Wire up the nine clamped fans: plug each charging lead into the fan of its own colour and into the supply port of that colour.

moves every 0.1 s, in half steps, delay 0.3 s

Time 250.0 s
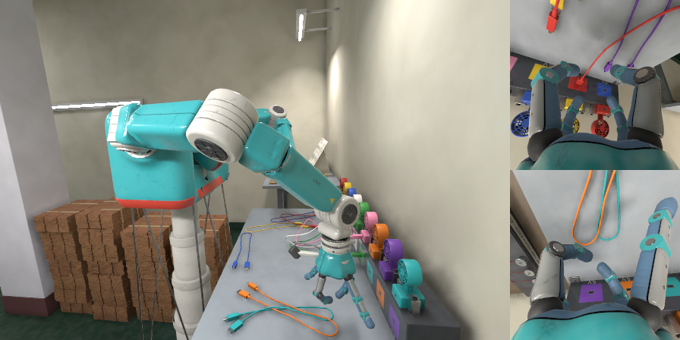C511 R537600374500600500587500549014t500487611i590500614m500513611r408500612e484502354 L555589524541591509416533544059t500536623i536500623m500464623r464500623e523497577

L469486498494490515500
L488492500499496504500
hold
hold
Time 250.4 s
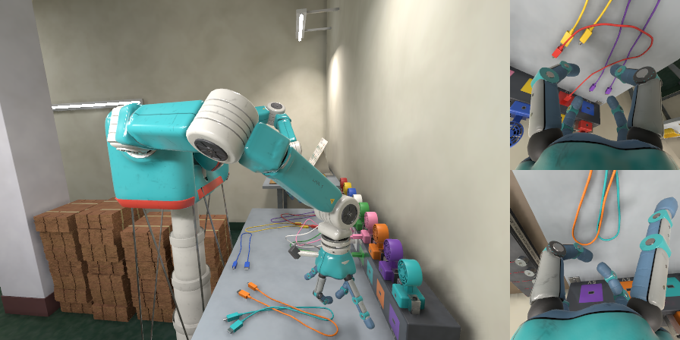C511 R537600374500600500587500549014t500487611i590500614m500513611r408500612e484502355 L541585522514599508404511525060t500537623i536500623m500463624r464500623e522494579

R500524498
R501552496
R503560496
R504552498
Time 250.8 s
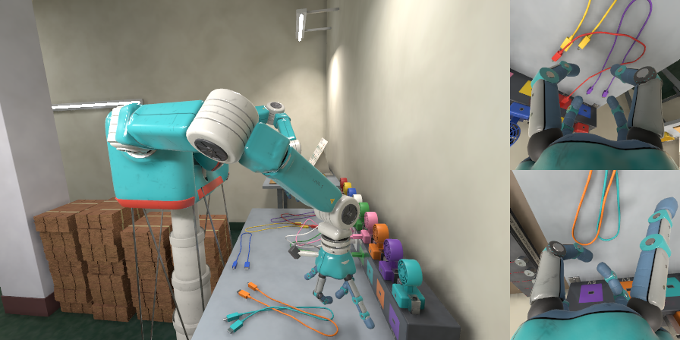C511 R537600374500600500587500549014t500487611i590500614m500513611r408500612e484502355 L541584522513599508403511524060t500537623i536500623m500463624r464500623e522494579

R500538500 L498498500
R498524500
R498514500
R500510500i504500496
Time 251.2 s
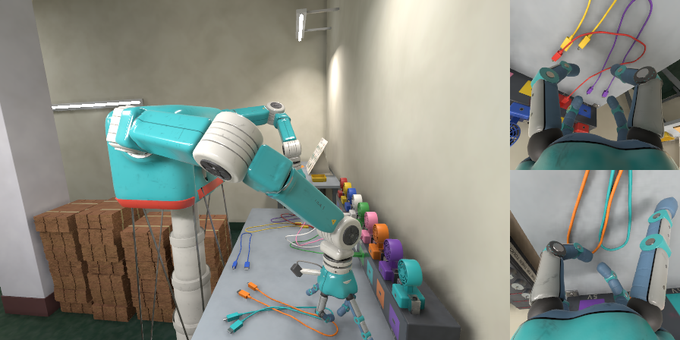C511 R538613373500600500587500549014t500487611i590500614m500513611r408500612e486513358 L541585522513599508403511524060t500537623i536500623m500463624r464500623e522494579

Ri504500496r496500496
R498508498i505500496
Ri505500495m500500501r495500496
Ri505500495r495500495
